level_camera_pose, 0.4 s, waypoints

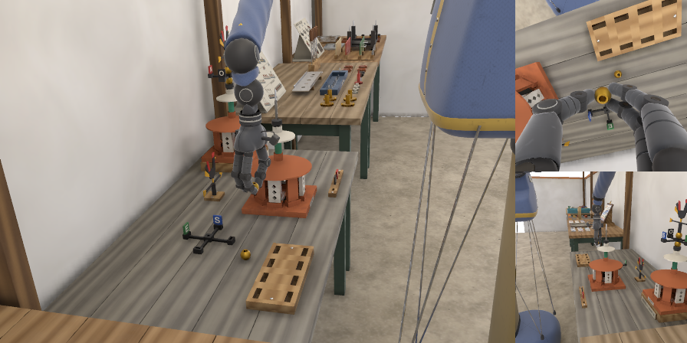R -47 576 1317, -2 100 0, -58 -1 -82, 19, tips 0 -21 176, 15 21 178, -15 20 178. Base. Camera 784, -2 38 93, 100 6 0
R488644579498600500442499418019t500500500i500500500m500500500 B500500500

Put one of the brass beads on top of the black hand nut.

R496617607499600500442500418004t500510496i500492497m500493498
